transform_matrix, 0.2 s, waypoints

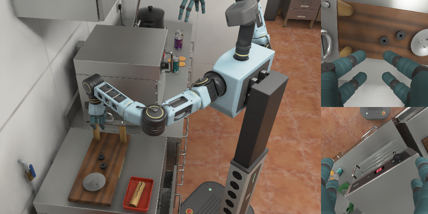R 347 -13 594, 0 0 -100, 0 100 0, 112, tips 19 -66 131, 19 66 131, -19 66 131, -19 -66 131. L 402 548 233, 1 -1 -100, -67 74 -1, 23, tips 18 20 131, 19 -20 131, -19 -19 131, -19 20 131. Base. Camera -480 1130 1178, 51 -58 -64, -74 -67 1
right matrix: -1.000 0.001 -0.001 0.347 0.001 1.000 -0.001 -0.013 0.001 -0.001 -1.000 0.594; gripper: 0.112; thumb: 0.019 -0.066 0.131; index: 0.019 0.066 0.131; middle: -0.019 0.066 0.131; ring: -0.019 -0.066 0.131
left matrix: -0.744 -0.668 0.006 0.402 -0.668 0.744 -0.007 0.548 0.000 -0.009 -1.000 0.233; gripper: 0.023; thumb: 0.018 0.020 0.131; index: 0.019 -0.020 0.131; middle: -0.019 -0.019 0.131; ring: -0.019 0.020 0.131
base: 0.000 0.000 0.000

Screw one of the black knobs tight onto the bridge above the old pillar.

right matrix: -1.000 0.001 0.000 0.348 0.001 1.000 -0.001 -0.013 0.000 -0.001 -1.000 0.594
left matrix: -0.689 -0.725 -0.001 0.388 -0.725 0.689 -0.001 0.578 0.001 0.000 -1.000 0.173; thumb: 0.018 0.019 0.131
